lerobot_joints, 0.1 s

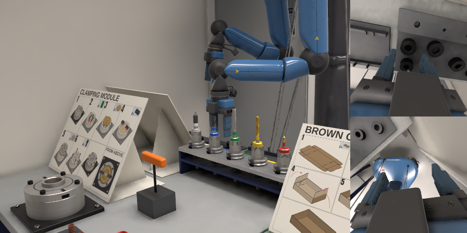R joints -8 -16 136 0 -109 -3, 347 -175 234, 18 3 -98, 20 -98 1, 94. L joints -7 -11 104 0 -93 44, 365 180 82, 0 0 -100, 60 -80 0, 52. Torso joints 784. Base. Camera 557 1497 427, -2 -98 -21, -100 3 -5
{"right_j1.pos": -8.4, "right_j2.pos": -16.2, "right_j3.pos": 135.6, "right_j4.pos": 0.2, "right_j5.pos": -108.9, "right_j6.pos": -3.3, "right_grip.pos": 100, "left_j1.pos": -7.3, "left_j2.pos": -10.9, "left_j3.pos": 104.1, "left_j4.pos": -0.2, "left_j5.pos": -93.2, "left_j6.pos": 44.3, "left_grip.pos": 55, "t1.pos": 784.5, "forward.pos": 0.0, "left.pos": 0.0, "turn_left.pos": 0.0}

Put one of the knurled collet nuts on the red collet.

{"right_j1.pos": -8.4, "right_j2.pos": -16.2, "right_j3.pos": 135.6, "right_j4.pos": 0.2, "right_j5.pos": -108.9, "right_j6.pos": -3.3, "right_grip.pos": 100, "left_j1.pos": -7.2, "left_j2.pos": -10.7, "left_j3.pos": 101.8, "left_j4.pos": -0.2, "left_j5.pos": -91.2, "left_j6.pos": 44.2, "left_grip.pos": 55, "t1.pos": 784.4, "forward.pos": 0.2, "left.pos": -0.1, "turn_left.pos": 0.0}
